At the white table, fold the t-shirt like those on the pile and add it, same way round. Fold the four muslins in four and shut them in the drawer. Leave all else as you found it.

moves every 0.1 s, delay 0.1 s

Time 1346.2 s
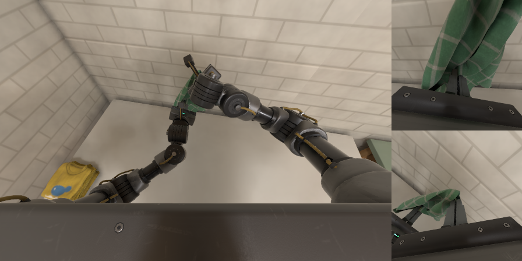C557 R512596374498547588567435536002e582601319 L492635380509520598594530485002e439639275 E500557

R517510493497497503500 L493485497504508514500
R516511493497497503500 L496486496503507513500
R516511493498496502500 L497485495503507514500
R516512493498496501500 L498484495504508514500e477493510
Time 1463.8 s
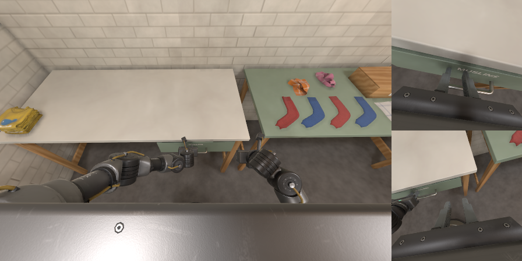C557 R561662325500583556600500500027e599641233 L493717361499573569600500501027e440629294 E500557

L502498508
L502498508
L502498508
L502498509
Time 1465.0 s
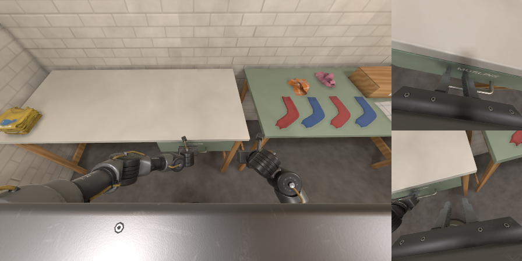C557 R561663325500583556600500500027e599641233 L493717361499573568600500501026e441629294 E500557

R500500501500500500504 L500500501500500500503
L500498495
R500500500500500500505 L499496487499500500506
L499493478
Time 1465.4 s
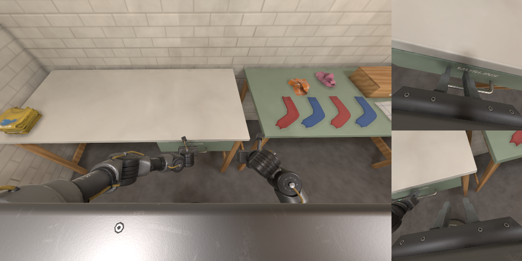C557 R561663325500583556600500500036e599641232 L493717358499573568600500502032e439629293 E500557

R499500499500500500506 L497490473499501500504
L496487471499501500500
R500500500500500500506 L495485472498500500507e477496502
L493482475498500500500
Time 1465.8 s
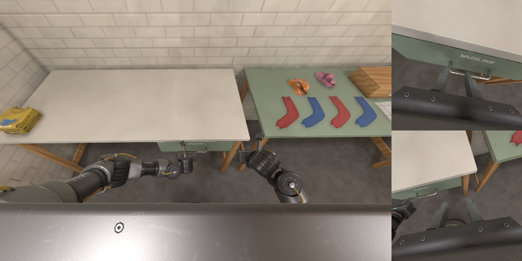C557 R561663325500583556600500500047e600641233 L492712349500574567600500501042e432630292 E500557

R500500500500500500505 L489479478498500500506
L485477479497500500500
R500499500500500500505 L482475480497500500507
L480473482498500500500
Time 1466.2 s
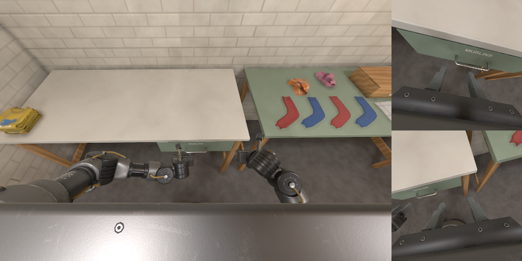C557 R561663325500583556600500500058e599641232 L486702338500577564600500501056e417626294 E500557

R500500500500500500506 L479472484498500500507
L479473486497500500500
R500500500500500500505 L479474487497500501505
L479474489
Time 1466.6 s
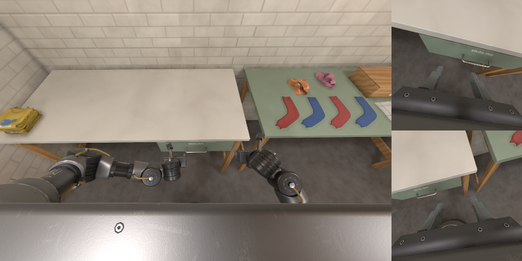C557 R561663325500583556600500500069e599641232 L477690331500580561600500500068e405621294 E500557

R500500500500500500505 L479475490499500500505
R500500500 L478476490498500500500
R500500500500500500505 L477477490498500500505
L476476491
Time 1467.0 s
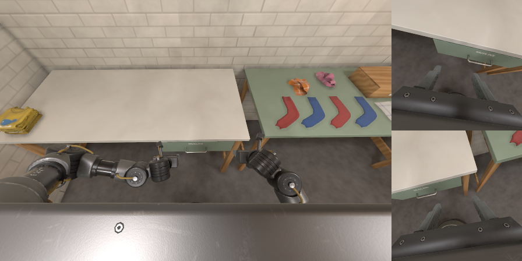C557 R561663325500583556600500500079e599641232 L468680327500581559600500500078e394615294 E500557

R500499500500500500505 L476476492499500500505
R500500500 L475477494498500500500
R500500500500500500504 L474478494498500500505
L473478495
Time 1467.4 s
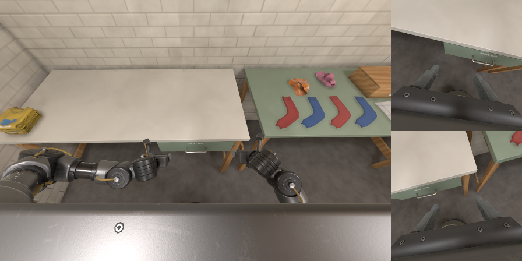C557 R561663325500583556600500500088e599641232 L458670324500582557600500500088e382611285 E500557

L476480497499500500500e480501470
L480484499e487506470
L485489500e492505479
L491494502e495501491
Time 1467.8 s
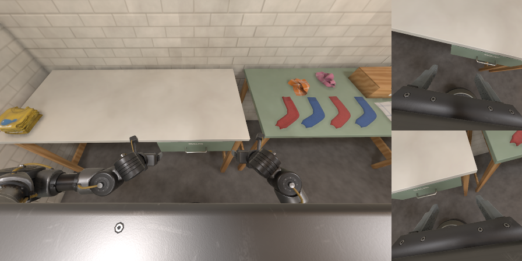C557 R561663325500583556600500500088e599641232 L449663323501583556600499500088e376613275 E500557

R500500500500500500503 Le498500497
hold
L500500501
hold
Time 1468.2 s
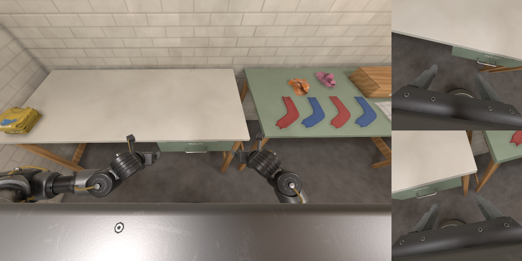C557 R561663325500583556600500500091e599641232 L448663323500583556600500500088e376612274 E500557

hold
hold
hold
hold
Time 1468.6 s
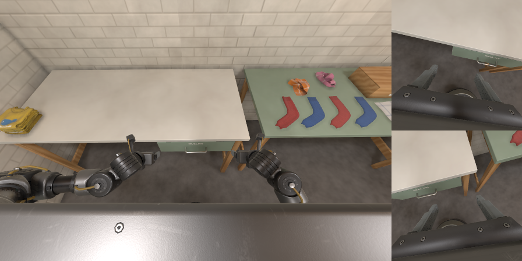C557 R561663325500583556600500500091e599641232 L448663323500583556600500500088e376612274 E500557

hold
hold
hold
hold
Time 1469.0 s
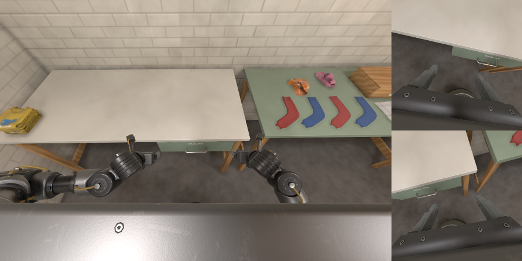C557 R561663325500583556600500500091e599641232 L448663323500583556600500500088e376612274 E500557

done
